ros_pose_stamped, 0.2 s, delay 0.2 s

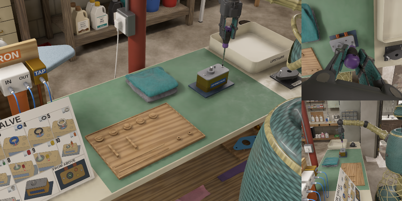R 727 -440 259, -3 2 -100, -53 -85 0, 31. Base. Camera -243 816 1043, 61 -52 -60, -63 -77 3
pose: {position: {x: 0.7270, y: -0.4404, z: 0.2591}, orientation: {x: -0.962, y: 0.274, z: 0.018, w: 0.005}}
gripper: {position: 0.0308}
base: {forward: 0.0000, left: 0.0000, turn_left: 0.000}

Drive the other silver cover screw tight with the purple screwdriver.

pose: {position: {x: 0.7253, y: -0.4422, z: 0.2516}, orientation: {x: -0.766, y: 0.643, z: 0.015, w: 0.012}}
gripper: {position: 0.0219}
